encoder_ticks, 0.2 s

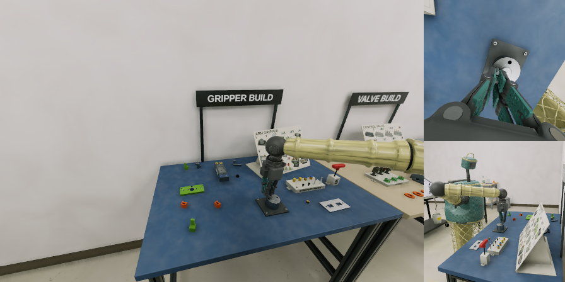R joints 126 56 56 114 -73 -79 -49, 662 -286 82, -1 0 -100, -98 -18 1, 6. Torso joints 525. Base. Camera 143 -4 560, 92 -3 -39, -3 -100 0
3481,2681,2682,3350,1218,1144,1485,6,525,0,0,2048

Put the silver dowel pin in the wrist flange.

3478,2680,2678,3351,1213,1150,1486,0,525,0,0,2048
